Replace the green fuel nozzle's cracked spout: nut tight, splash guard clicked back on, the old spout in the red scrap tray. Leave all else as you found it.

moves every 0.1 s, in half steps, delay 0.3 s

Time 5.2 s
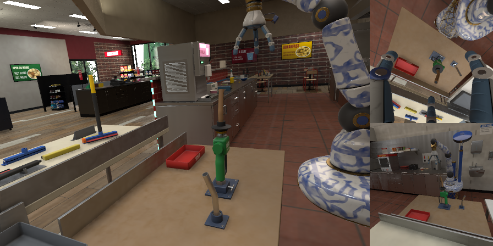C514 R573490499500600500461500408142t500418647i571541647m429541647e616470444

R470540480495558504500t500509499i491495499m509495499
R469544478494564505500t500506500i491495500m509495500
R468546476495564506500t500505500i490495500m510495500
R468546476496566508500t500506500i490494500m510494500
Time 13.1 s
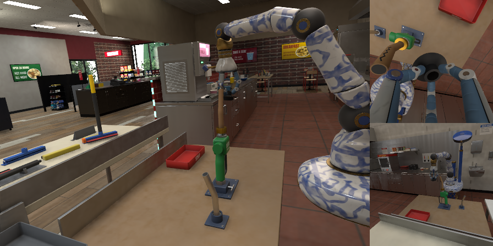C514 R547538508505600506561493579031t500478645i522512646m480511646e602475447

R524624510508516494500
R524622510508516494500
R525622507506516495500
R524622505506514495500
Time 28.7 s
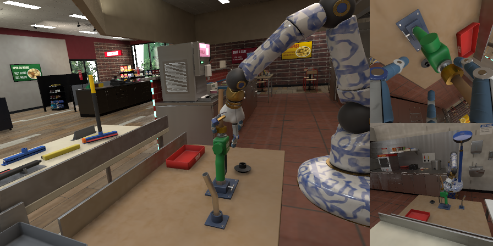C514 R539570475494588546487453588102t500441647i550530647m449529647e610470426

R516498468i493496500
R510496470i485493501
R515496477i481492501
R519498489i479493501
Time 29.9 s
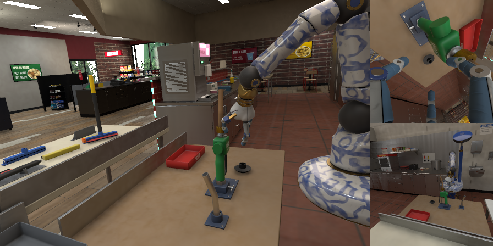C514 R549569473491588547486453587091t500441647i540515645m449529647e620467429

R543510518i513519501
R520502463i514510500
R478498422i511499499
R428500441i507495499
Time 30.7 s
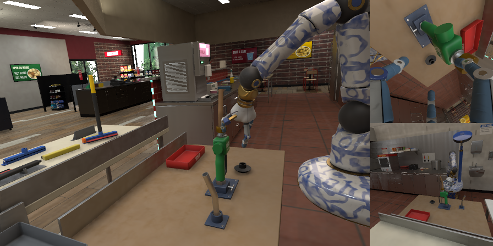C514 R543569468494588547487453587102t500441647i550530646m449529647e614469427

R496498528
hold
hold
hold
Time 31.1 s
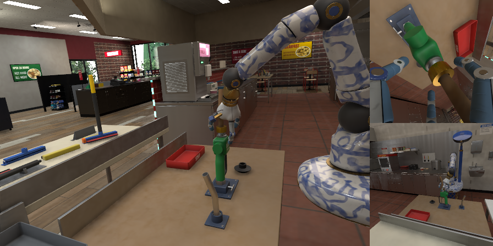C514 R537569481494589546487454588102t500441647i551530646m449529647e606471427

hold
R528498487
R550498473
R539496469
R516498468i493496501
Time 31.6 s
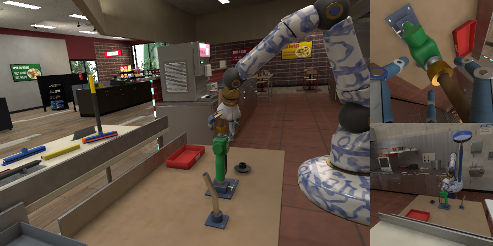C514 R538569481493588546487453587102t500441647i551530646m449529647e609470427

R510498470i485493502
R515498477i481492502
R518498487i479493502
R521500495i477493502
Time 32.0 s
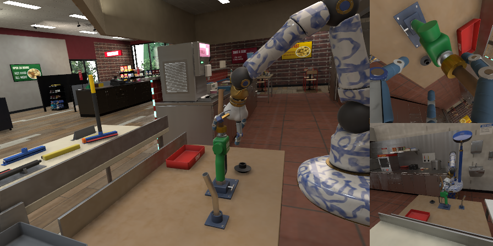C514 R544569474493588546487453587111t500441647i565534645m449529647e614469427

R522500506i479494501
R519502516i478495501
R518504524i478499501
R514502532i482505501
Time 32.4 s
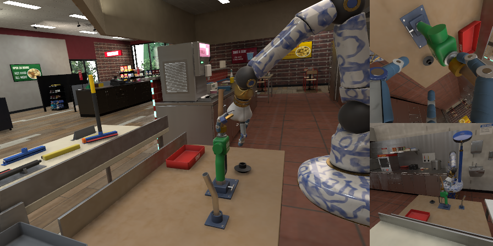C514 R547569471492588547486453587106t500441647i560526645m449529647e618468428

R505500534i493510501
R506504538i498515502
R528506534i505521502
R543508518i514524502
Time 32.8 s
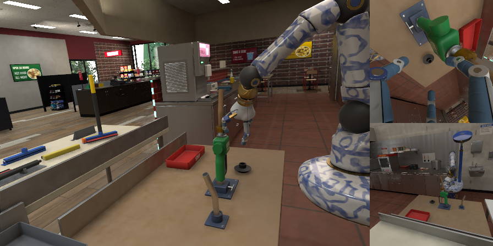C514 R550568474491588547486453587089t500441647i538512645m449529647e620467429

R518504464i515517500
R477498421i511503499
R428500441i507496499
R404500494i504494500
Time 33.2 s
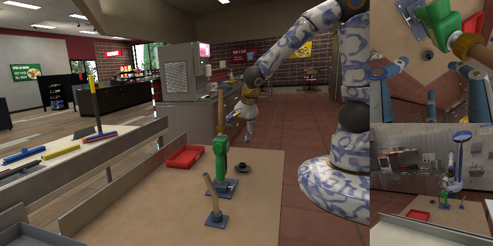C514 R556569478492588546487453587097t500441647i541532647m449529647e624466430

R423500554
R464500586
R514498557
R544496503
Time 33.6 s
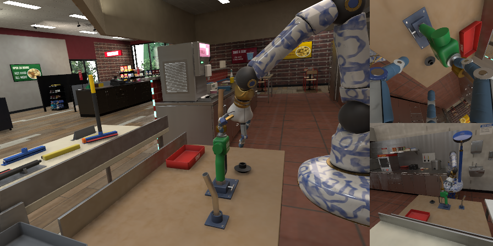C514 R543569469494588547487453587101t500441647i550530646m449529647e614469426

R537496473
R516498468i493496500
R510498470i485491501
R515498477i482490502
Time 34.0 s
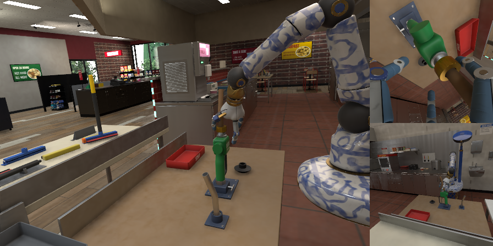C514 R543569478493588546487453588110t500441647i561536646m449529647e613469428

R519498486i479491502
R521500495i479493502
R522500506i480494501
R520502517i478498501
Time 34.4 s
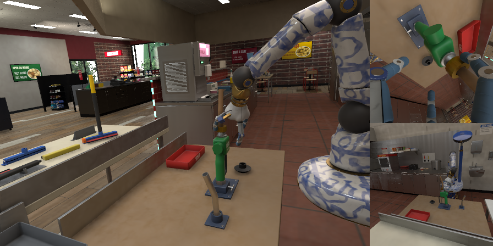C514 R545569472493588546487453587108t500441647i561530645m449529647e616468427

R519502526i478502501
R514502532i484508501
R506502535i494512501
R507504540i499516501
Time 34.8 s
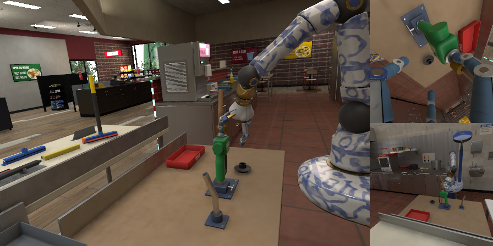C514 R548568472492588546486453587096t500441647i547517646m449529647e619467429

R526508536i506521501
R542510517i514520501
R520502463i514514500
R479498421i511500500
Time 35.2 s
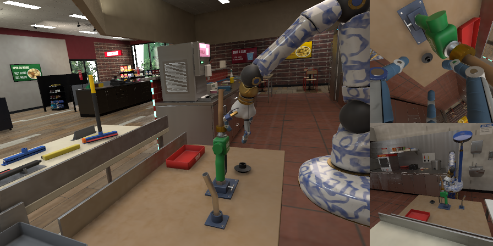C514 R551568477491588547486452587088t500441647i531521646m449529647e622467430

R429500440i507495500
R402500492i504493500
R423502554
R465500588
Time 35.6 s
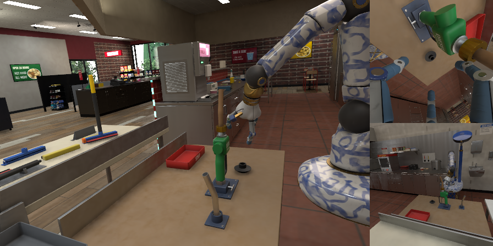C514 R551569469493588547487453587102t500441647i549535647m449529647e619467428

R514496557
R544496503
R537496473
R516498468
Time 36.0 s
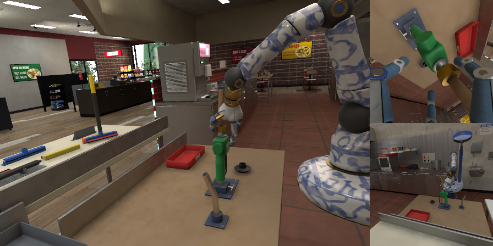C514 R539569479494589546488453588102t500441647i551530647m449529647e609470428

R512496469i485493502
R515498477i482492502
R518498487i479493502
R519500496i479493501
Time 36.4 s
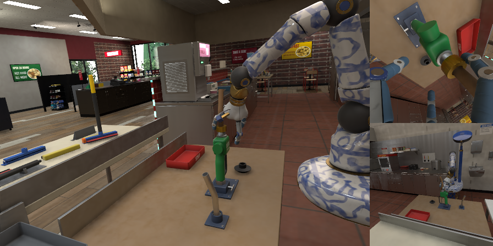C514 R544569474494588546487453588111t500441647i564534645m449529647e614468428

R522500506i479494501
R522502516i479495501
R520504525i479499501
R516502533i483505501
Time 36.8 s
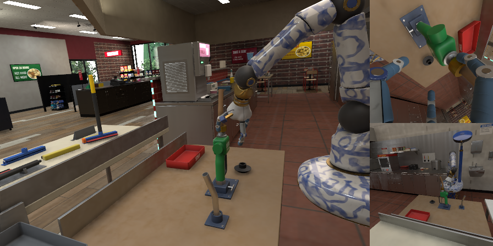C514 R546568471492588546486453587106t500441647i559526645m449529647e618467428

R506500535i493510501
R506504538i498516502
R525506534i505521502
R543508518i513524502
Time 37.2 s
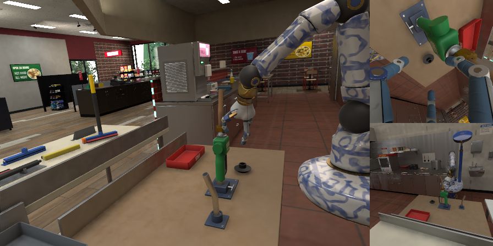C514 R549568473492588546486453587091t500441647i541513645m449529647e620467429

R520504466i516519500
R478498422i511504499
R428498441i507497500
R404500494i504494500
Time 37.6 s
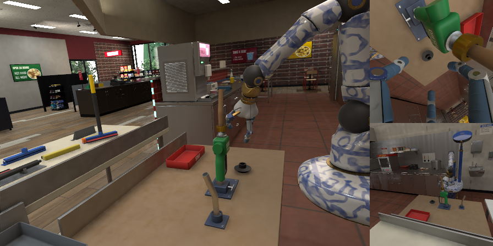C514 R556569478492588546487453587097t500441647i541531647m449529647e625466431

R423502554
R459500589i502499500
R486498569i501499500
R498498528
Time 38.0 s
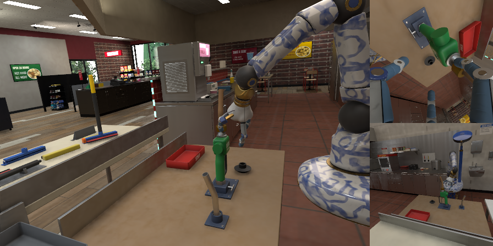C514 R541568470494588546487453587101t500441647i550530647m449529647e610470427

R501498504
hold
hold
hold
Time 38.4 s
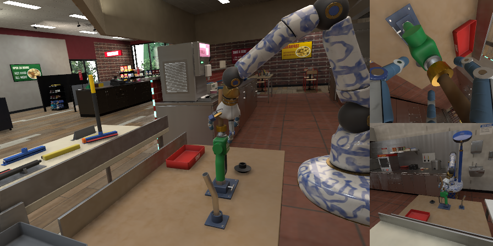C514 R538568481494588546487453588102t500441647i551529647m449529647e607471429

R528498487
R550498473
R539498469
R515500469i493496500
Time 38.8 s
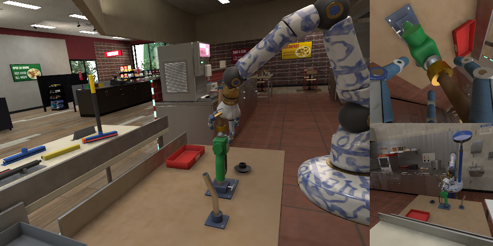C514 R539568480493588546487453587102t500441647i551529647m449529647e610470429

R508498470i485492501
R514496475i482491502
R517498485i479492502
R518500494i478493502
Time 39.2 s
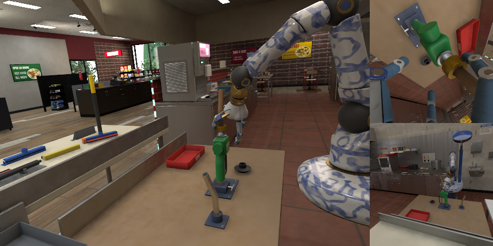C514 R544568474493588546487453587111t500441647i564534645m449529647e614468428

R520502503i480495501
R520502507i481499501
R523502491i486504500
R515502469i496507500
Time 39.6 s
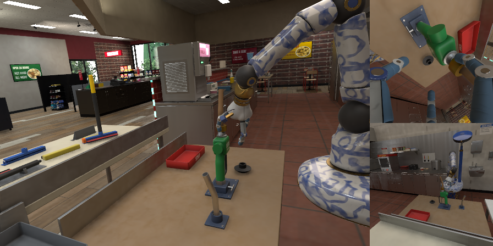C514 R546568471492588547486453587102t500441647i555524646m449529647e617468428

R469500481i507505501
R424500511i511504501
R428502558i511503500
R465500588
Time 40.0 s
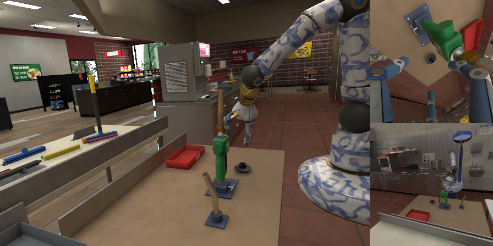C514 R550568468493588546487453587094t500441647i538526646m449529647e621467429

R491498566
R499498526
hold
hold
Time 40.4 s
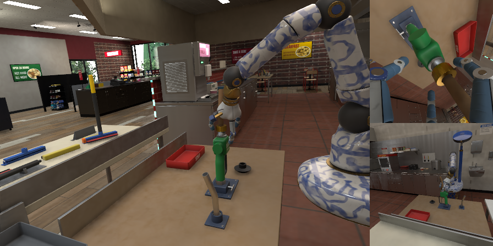C514 R538568481494589546487454588101t500441647i550530647m449529647e607471429

R500482497500502500500t500505500i498498500m503499500
R498466494500508500500t500511500i493495500m508496500
R494470495500522500500t500513500i489494500m511494500
R486484498500538500500i489494500m510494500e462514486
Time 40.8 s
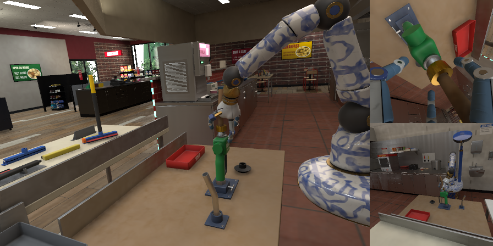C514 R537567481494588546488453588101t500442647i550529646m450529646e608470429

R482492499500548500500i489494500m510494500e445522483
R480492497498552501500t500506500i490494500m510494500
R483494497498552501500t500510500i496497500m504497500
R484498499500550500500t500505500i496497500m504497500
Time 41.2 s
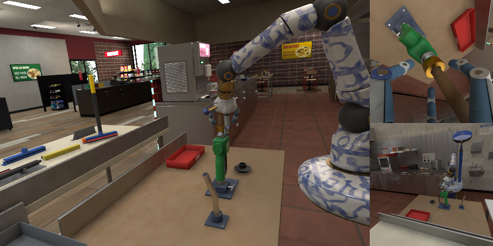C514 R536562480503589546506454588077t500454647i540523646m460523647e605471428

R488504501500538500500t500505500
R494510505500524500500t500509498i487493497m513493497
R499514506500512500500t500502500i499499500m501500500
R501516504
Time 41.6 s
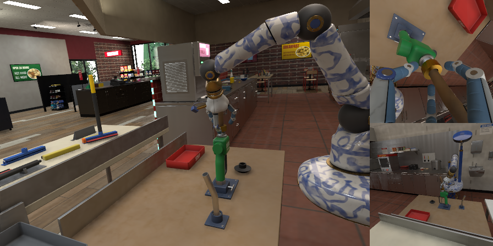C514 R532562479520589541540455580060t500462647i532519647m467518647e591478426

R501510502t500497501i505503501
R501502502500500500500
R500500500
R500500500
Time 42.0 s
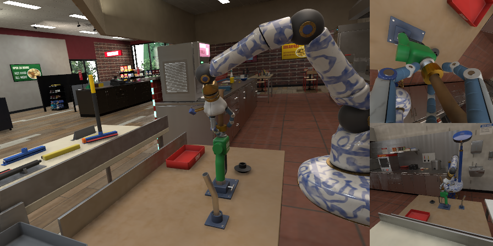C514 R532565480523589540544454577055t500464647i530517646m469518646e589480426

Rt500503500i498499500m502499500
Rt500505500i496498500m504498500
Rt500505500
Rt500505500i496498500m504498500
Rt500505500i496498500m504497500
Rt500505500i496498500m504497500
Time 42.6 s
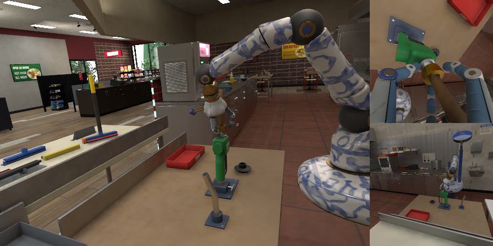C514 R532565480523589540544454577052t500467647i530517646m470517647e589480426

Rt500501500i499499500m500499500
Rt500505498i494497498m506497498
Rt500510496i488493495m513493495
Rt500514495i483490493m518491493
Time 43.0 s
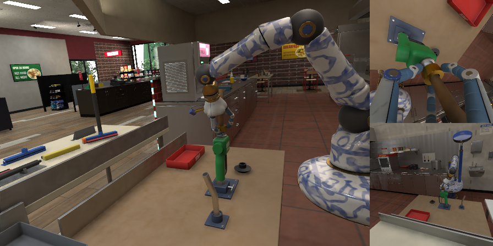C514 R532565480523589540544454577044t500472647i526515647m474515647e589480426

Rt500513495m517491493
hold
Rm516492493
hold
Ri484492493
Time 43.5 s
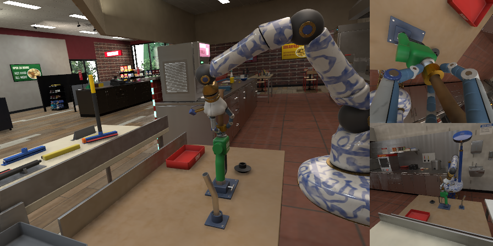C514 R532565480523589539544455577040t500473646i525514646m475514646e589480426

hold
R500498500500494500500
R502496499500488500500
R503496500500486500500
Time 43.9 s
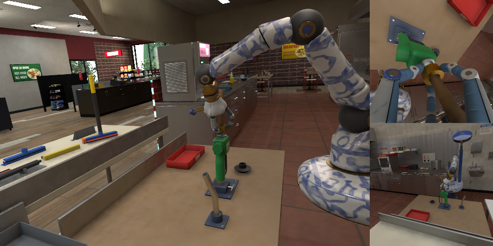C514 R532565480523589539544455577040t500473646i525514646m475514646e589480426

R502496499500486500500
R503494500500486500500
R503490500500488500500
R500478500500492500500i484493494m516495494
